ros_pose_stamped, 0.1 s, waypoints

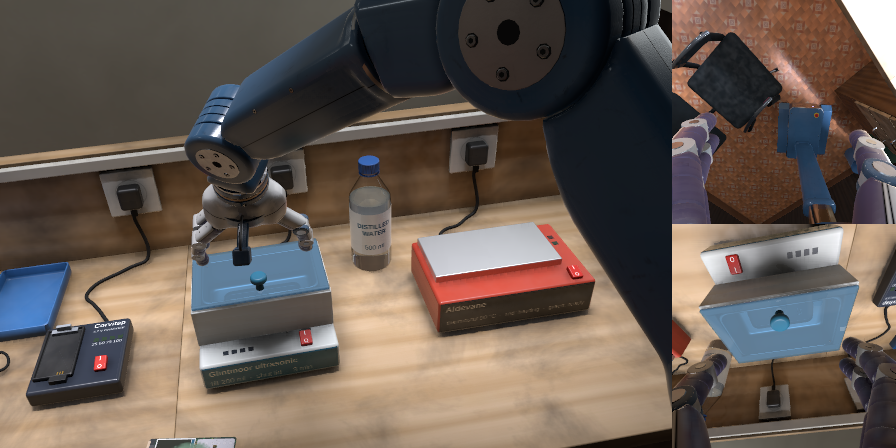R 678 -362 173, 34 -33 -88, 75 66 4, 114, tips 0 -66 145, 12 65 147, -12 64 147. L 547 225 291, 0 0 -100, 0 -100 0, 126, tips 0 75 145, 12 -74 147, -12 -74 147. Camera 202 72 623, 51 -65 -56, -81 -59 -6
right_pose: {position: {x: 0.6776, y: -0.3620, z: 0.1728}, orientation: {x: 0.405, y: 0.882, z: -0.080, w: 0.227}}
right_gripper: {position: 0.1141}
right_thumb: {thumb_x: 0.0000, thumb_y: -0.0664, thumb_z: 0.1452}
right_index: {index_x: 0.0115, index_y: 0.0651, index_z: 0.1465}
right_middle: {middle_x: -0.0115, middle_y: 0.0644, middle_z: 0.1470}
left_pose: {position: {x: 0.5466, y: 0.2251, z: 0.2905}, orientation: {x: -1.000, y: 0.000, z: 0.001, w: 0.000}}
left_gripper: {position: 0.1261}
left_thumb: {thumb_x: 0.0000, thumb_y: 0.0752, thumb_z: 0.1454}
left_index: {index_x: 0.0115, index_y: -0.0741, index_z: 0.1465}
left_middle: {middle_x: -0.0115, middle_y: -0.0741, middle_z: 0.1465}

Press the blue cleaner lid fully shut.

right_pose: {position: {x: 0.6676, y: -0.3530, z: 0.1313}, orientation: {x: 0.404, y: 0.882, z: -0.081, w: 0.227}}
right_gripper: {position: 0.1144}
right_thumb: {thumb_x: 0.0000, thumb_y: -0.0667, thumb_z: 0.1452}
right_index: {index_x: 0.0115, index_y: 0.0656, index_z: 0.1461}
right_middle: {middle_x: -0.0115, middle_y: 0.0644, middle_z: 0.1469}
left_pose: {position: {x: 0.5465, y: 0.2250, z: 0.2905}, orientation: {x: -1.000, y: 0.000, z: 0.001, w: 0.000}}
